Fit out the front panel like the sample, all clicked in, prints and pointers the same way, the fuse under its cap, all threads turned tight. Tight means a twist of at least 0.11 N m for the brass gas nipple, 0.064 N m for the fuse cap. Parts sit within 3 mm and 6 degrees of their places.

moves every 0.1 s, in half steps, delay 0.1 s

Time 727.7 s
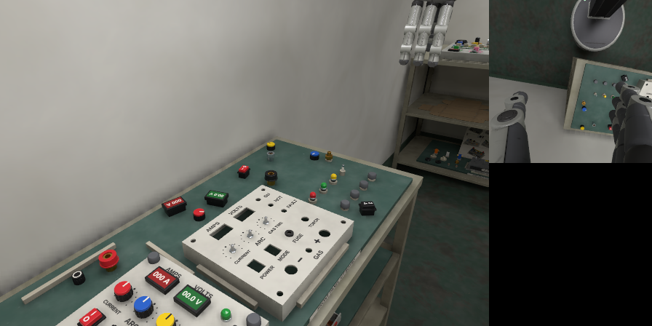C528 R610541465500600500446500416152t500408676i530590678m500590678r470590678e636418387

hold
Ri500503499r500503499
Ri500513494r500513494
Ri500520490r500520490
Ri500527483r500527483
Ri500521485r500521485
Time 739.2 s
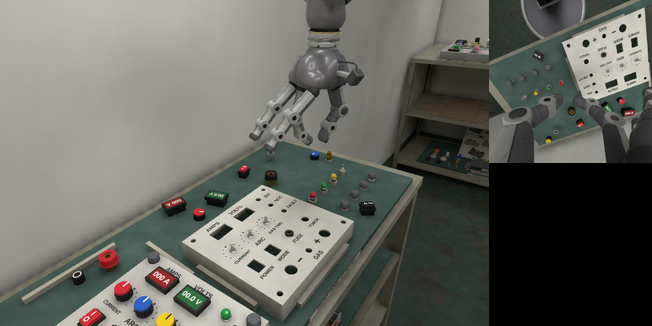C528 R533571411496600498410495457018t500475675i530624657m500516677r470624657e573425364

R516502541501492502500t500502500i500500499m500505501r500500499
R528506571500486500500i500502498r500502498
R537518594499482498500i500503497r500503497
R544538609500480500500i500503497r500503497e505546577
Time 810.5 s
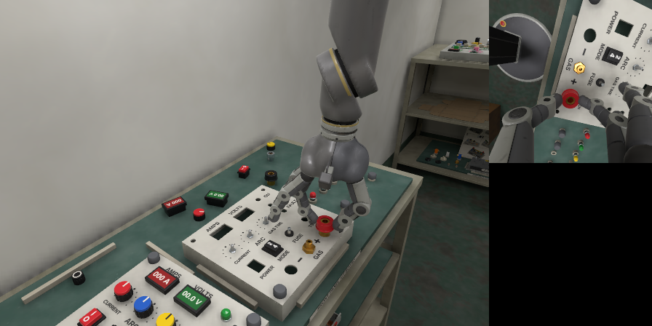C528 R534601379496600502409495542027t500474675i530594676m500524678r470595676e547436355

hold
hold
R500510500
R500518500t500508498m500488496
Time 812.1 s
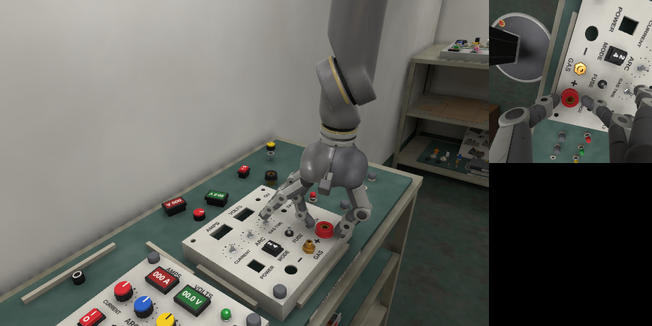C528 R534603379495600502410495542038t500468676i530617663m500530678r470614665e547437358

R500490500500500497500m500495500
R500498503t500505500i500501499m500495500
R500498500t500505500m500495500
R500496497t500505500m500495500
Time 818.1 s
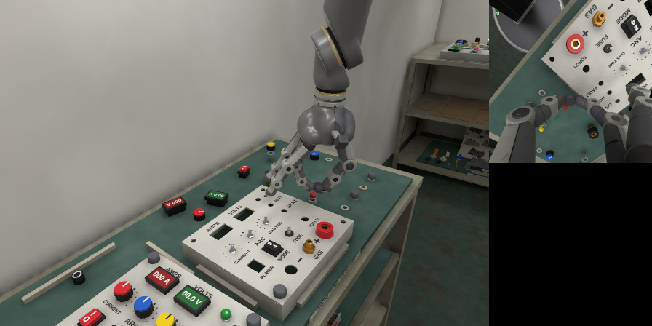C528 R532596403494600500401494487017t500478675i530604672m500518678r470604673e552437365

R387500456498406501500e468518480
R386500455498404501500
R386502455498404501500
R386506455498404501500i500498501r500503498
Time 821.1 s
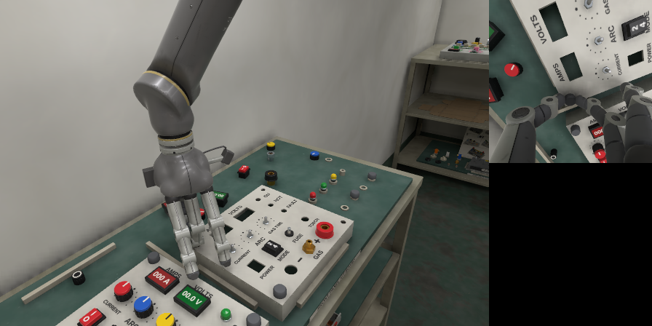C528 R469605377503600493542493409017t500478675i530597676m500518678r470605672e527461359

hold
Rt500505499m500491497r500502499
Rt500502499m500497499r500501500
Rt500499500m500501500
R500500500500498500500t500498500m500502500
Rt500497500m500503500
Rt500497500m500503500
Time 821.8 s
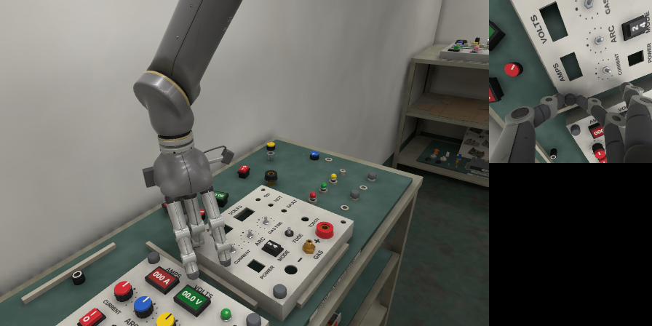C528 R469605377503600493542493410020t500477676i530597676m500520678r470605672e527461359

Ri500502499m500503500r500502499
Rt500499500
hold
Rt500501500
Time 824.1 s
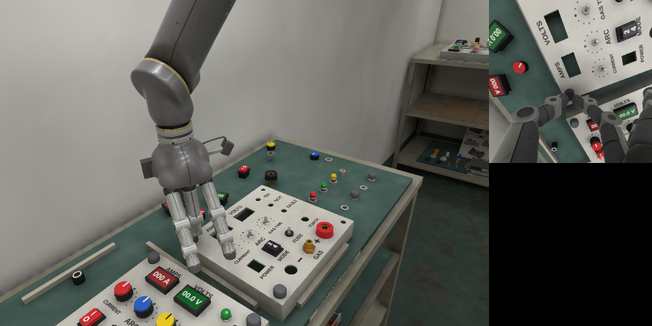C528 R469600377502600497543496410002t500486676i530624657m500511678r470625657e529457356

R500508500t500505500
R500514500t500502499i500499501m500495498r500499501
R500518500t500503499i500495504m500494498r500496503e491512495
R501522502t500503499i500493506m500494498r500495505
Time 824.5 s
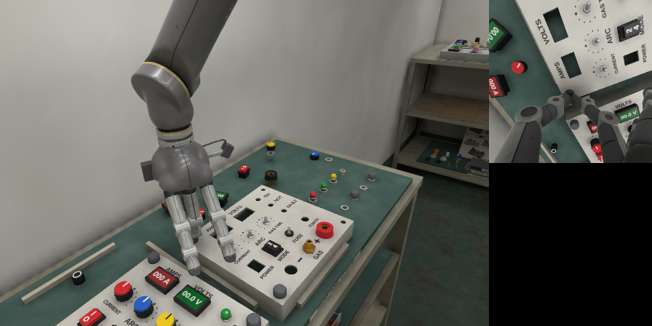C528 R469601377502600496543496410000t500489676i530624658m500508678r470625657e528458356

R501528504t500505499i500493505m500493498r500495504
R501532504t500505498i500493505m500491497r500492506
R500534503i500493505
Rr500493505
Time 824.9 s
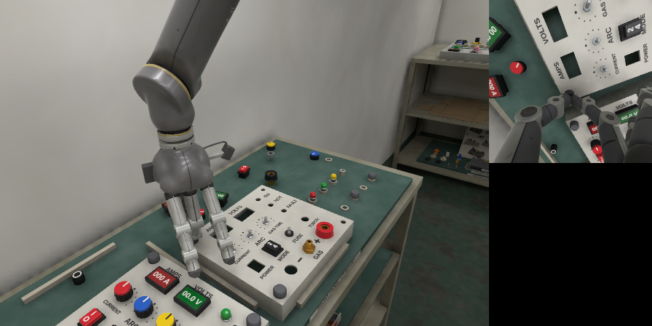C528 R469602377501600496543496410000t500489676i530616664m500509677r470618663e528459356

Ri500495503r500494504
hold
Ri500497502r500496502
R500520503
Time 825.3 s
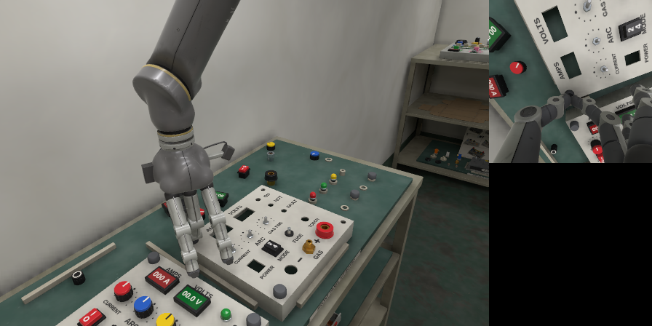C528 R469602377501600496543496410000t500489675i530609668m500509677r470610668e528459356

R501494502
R492476499502506499500t500503499i500501500m500493499r500502499
R476468494501514502500t500496500i500508495m500502500r500508495
R449476486500528500500t500489500i500513491m500512500r500512492
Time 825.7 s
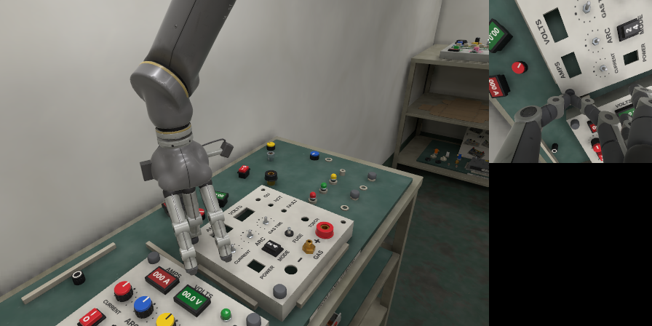C528 R467599377502600497540496408000t500489676i530609668m500508678r470609668e528457354

R415490480500546500500t500487500i500514489m500514500r500513491
R389500473500560500500r500510492
R379502468500568500500m500506500
R386504470498566501500
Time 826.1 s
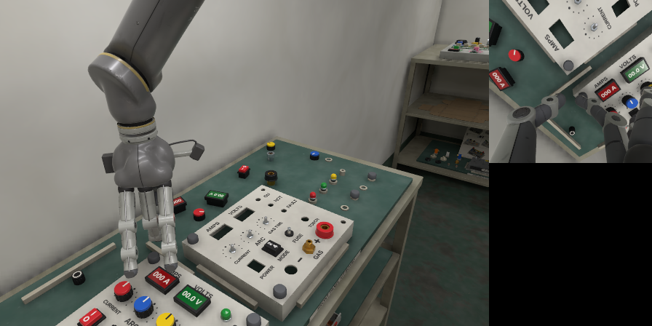C528 R447597372501600496503496400021t500477676i530624658m500521678r470623658e519469347

R401510476498556501500
R412516480500548503500
R425522482500542503500
R444526487501532502500
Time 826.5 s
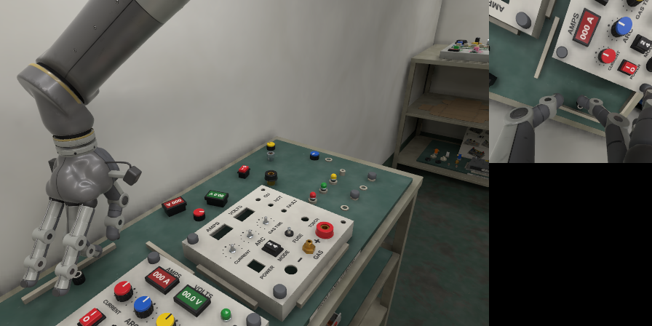C528 R428599366499600495465495406024t500475676i530625657m500522678r470625657e513485343

R457530492501524502500
R461532494500520503500
R471530496500516503500
R483526499500510503500
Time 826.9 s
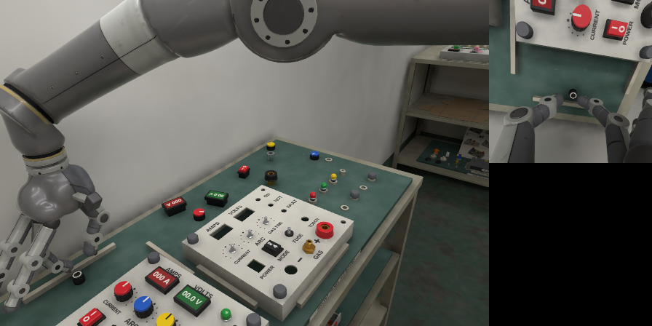C528 R417605363498600496446496416024t500475676i530625657m500523678r470625657e510506343

R493514498
hold
hold
R500500503
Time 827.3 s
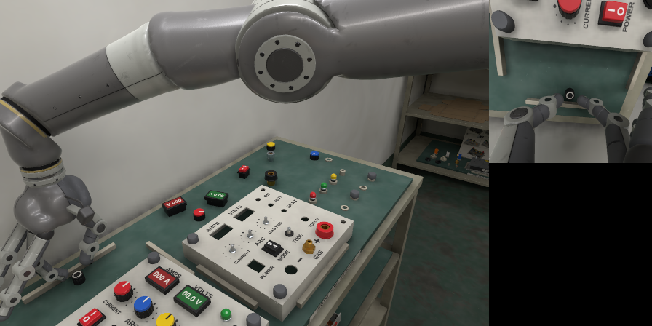C528 R415608363497600496442495418024t500475676i530625657m500523678r470625657e510514344

hold
R501512502
R500524500500502500500
R500528500e509574511
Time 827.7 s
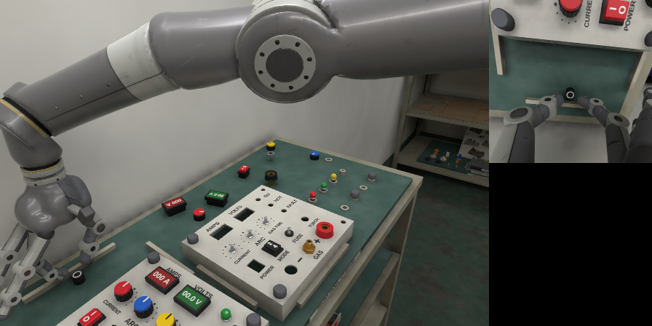C528 R415610363497600496442495418024t500475676i530625657m500523678r470625657e511518344

R502524499t500502500m500498500
R502516493t500505500m500496500
R502504496500498500500m500496500
Rt500505500m500496500
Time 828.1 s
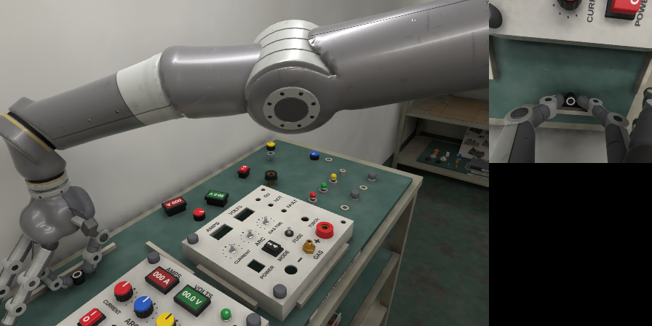C528 R415614363497600496442495419021t500477676i530625657m500521678r470625657e512524345

Rt500502499m500497499
Rt500507497i500495504m500488495r500495504
Rt500513494i500493506m500478490r500493506
R500502503t500516493i500493506m500475489r500493506
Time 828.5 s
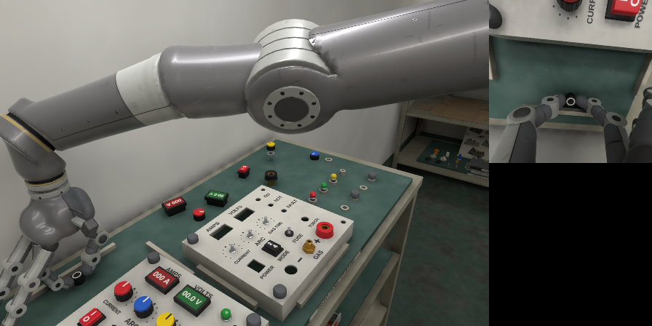C528 R416614363497600496443495418016t500479676i530624658m500519678r470624658e512524345

Ri500492506r500492506
R501496502t500512496i500492506m500481493r500492506
R498486501t500510497i500492506m500484494r500492506
R498476504t500506498i500492505m500490496r500492505e494462492
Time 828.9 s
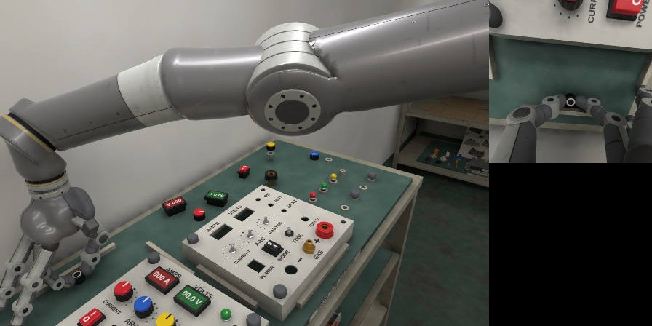C528 R416614363497600496443495418014t500480675i530613666m500518677r470613666e512524345

R505470506500496500500i500492505r500492505
R514466501500494500500i500492505m500488496r500492505
R517468499500494500500i500492505m500489496r500492504
R517468499500492500500t500508497m500487495
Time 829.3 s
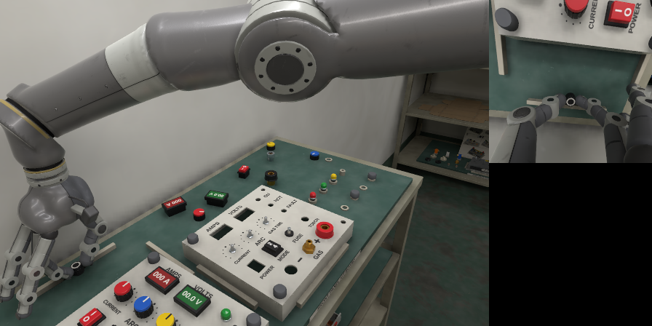C528 R417608364497600496445495417015t500480675i530604672m500519677r470604672e510511342

R525470505500488500500t500507498m500489496r500496502
R542468509500482500500i500499500m500488496r500496502
R556468508499476498500t500509497m500485495r500496502
R562470508499474498500t500512496i500499500m500481493r500497501
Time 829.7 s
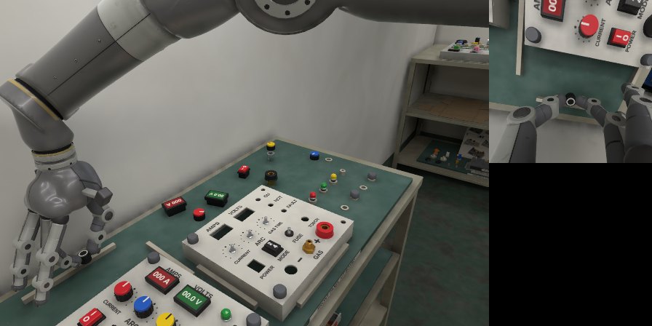C528 R423602364497600495453495412015t500480676i530599675m500519677r470598675e511493339

R576480512502468499500t500513494i500498501m500479491
R592488517502458499500t500515494i500497501m500477490
R609492518500452497500t500516493i500497501m500476489
R620496522500448497500t500515494
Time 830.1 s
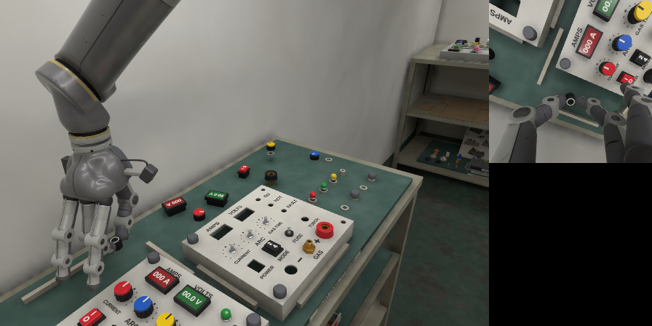C528 R439597367498600495477495403014t500480675i530597676m500518677r470595676e516472340

R625500521499446498500
R626500520499446498500
R627500521500444497500
R627502521500444497500
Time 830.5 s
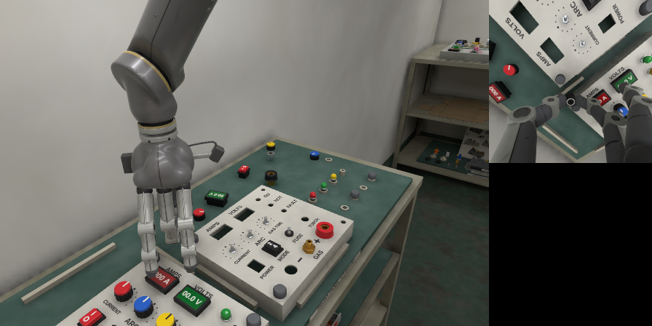C528 R466596371500600495518495402014t500481675i530595676m500518677r470595676e527455348

R627504521499446498500e559454555
R627504521499446498500e567462574
R623504522500446497500e571470579
R613506520500450497500e569478570
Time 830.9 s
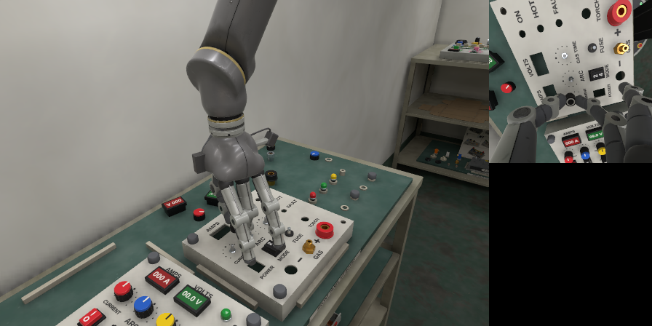C528 R494597376502600496558495418014t500481675i530595676m500518677r470595676e541444360

R594506515499458498500e559486558
R565506508499472498500e542494541
R536506506499486498500e525500526
R513504503499494498500e510504515
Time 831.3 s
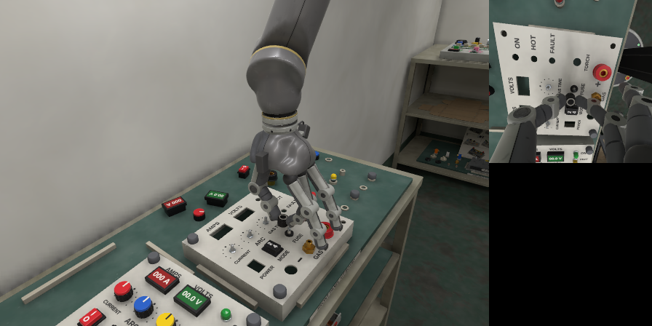C528 R515598380504600497580495441014t500481675i530595676m500518677r470595676e554440373

R503502500t500513495i500499500m500478491e505502509
Rt500508497m500486494r500499500e501502504
Rt500505498m500490496
hold
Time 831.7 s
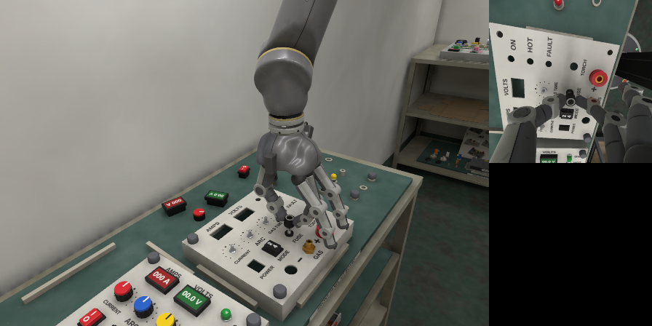C528 R517599380504600497582495443014t500480675i530594676m500518677r470594676e555440375

Rt500506498m500489496
Rr500501500
hold
R500502500
R500506497e500506506
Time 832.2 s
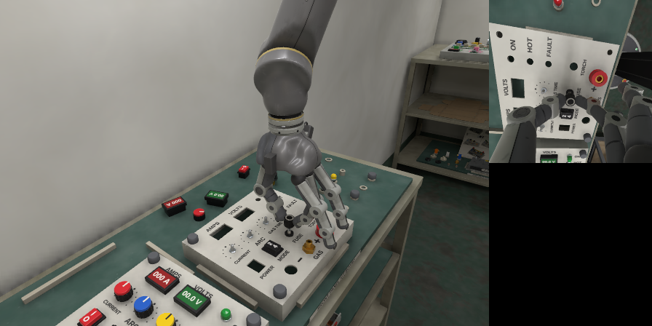C528 R517599380504600497582495443015t500480675i530594676m500518677r470594676e555440375

R500510497e499510511
R500514500e496510511
R501514502e494510508
R501514502e494510505
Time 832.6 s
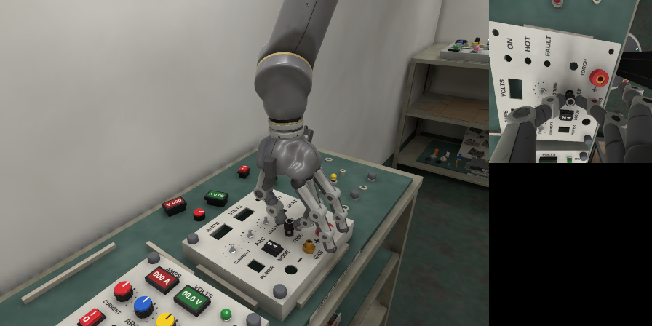C528 R516601380504600497582494443015t500479675i530594676m500518677r470595676e554443377

R500508500e494506502
Re497502500
Rt500509497i500501500m500487495
Rt500508498m500488496
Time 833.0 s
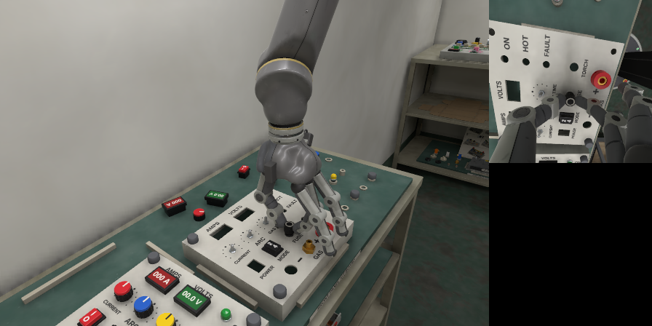C528 R517603380504600497582494443015t500479675i530594676m500518677r470595676e554444377

R500502500500502500500t500510496m500485494
R500502500500518500500t500512496m500482493
R500502500500540500500t500514495m500479492
R502502499502572499500t500515494m500477490
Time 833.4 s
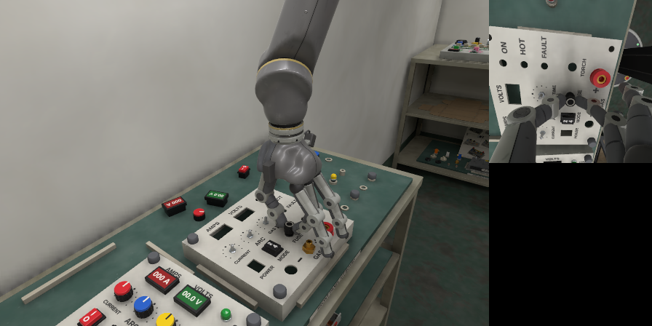C528 R517603380504600496572494431014t500480675i530595676m500518677r470595676e553443377

R502502499502598499500t500515494m500476490
R502502499500610500500
R502502499500614500500
R502502499500616500500
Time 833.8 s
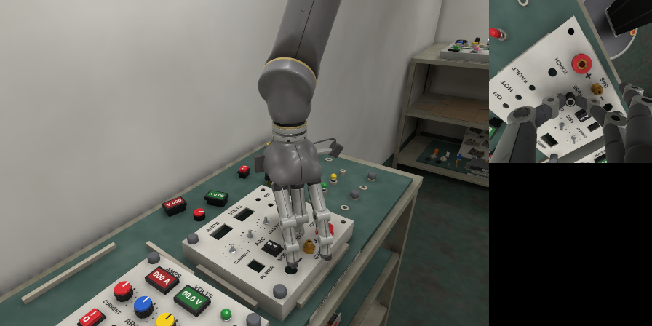C528 R517603380501600495512495401014t500480675i530595676m500518677r470595676e552442374

R500502497500616500500
R500500497500616500500
R500500497502616499500
R499502498502614499500
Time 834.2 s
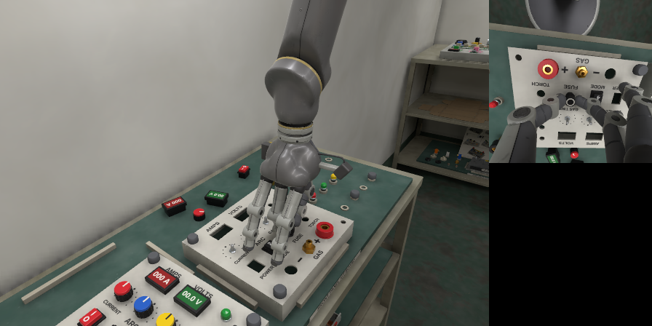C528 R517603379496600496431495428014t500480675i530595676m500518677r470595676e549441368

R499502498500612500500e475498458
R500502500500614500500
R500502500502614499500
R500502500502612499500
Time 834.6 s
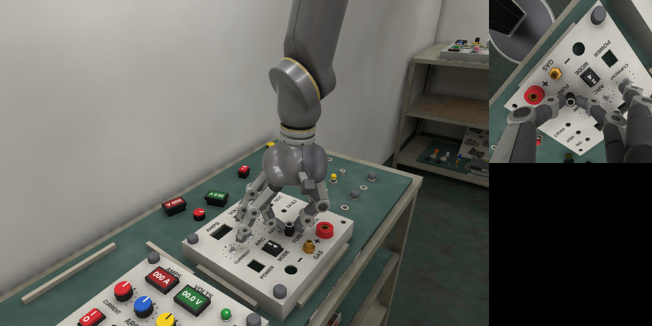C528 R516603379495600500400495507014t500480675i530595676m500518677r470595676e544440359

R500502500500614500500
R501502502500614500500
R500502503502612499500
R500502503502612499500
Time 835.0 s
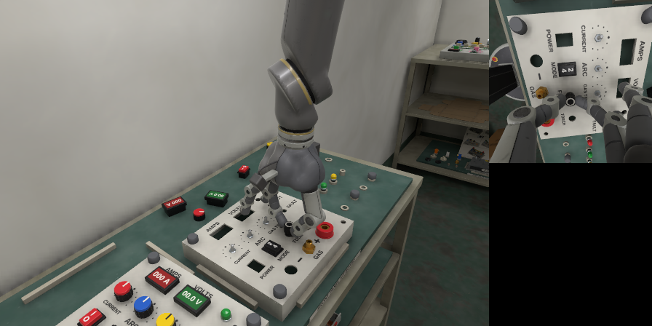C528 R516603379498600504450495587014t500480675i530595676m500517677r470595676e536442343

R500502503502614499500
R500502503500614500500
R503502503500612500500e464540423
R503502503502612499500
